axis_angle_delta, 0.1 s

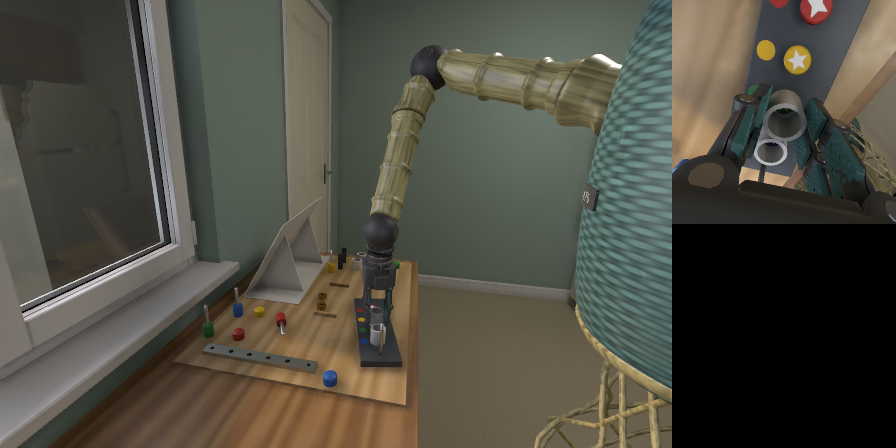R 551 -226 82, 0 0 -100, -91 -42 0, 36. Base. Camera 332 539 563, 39 -88 -28, -91 -41 1

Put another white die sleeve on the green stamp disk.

position: 0.0 0.1 -0.4; gripper: 0.0
base: 0.0 0.0 0.0
